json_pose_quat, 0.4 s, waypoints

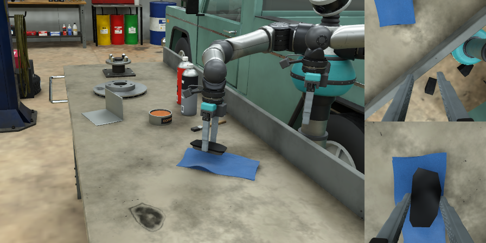R 539 -231 58, 4 -1 -100, -100 1 -4, 51. L 432 26 163, 1 0 -100, -98 -18 -1, 42. Camera 1545 185 542, -83 -42 -36, -46 89 3
{"right": {"position": [0.539, -0.231, 0.058], "rotation": [0.014, -0.704, 0.710, -0.018], "gripper": 0.051}, "left": {"position": [0.432, 0.026, 0.163], "rotation": [0.001, -0.769, 0.640, -0.005], "gripper": 0.042}}

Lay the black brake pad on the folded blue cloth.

{"right": {"position": [0.547, -0.193, 0.029], "rotation": [0.014, -0.749, 0.662, -0.016], "gripper": 0.041}}
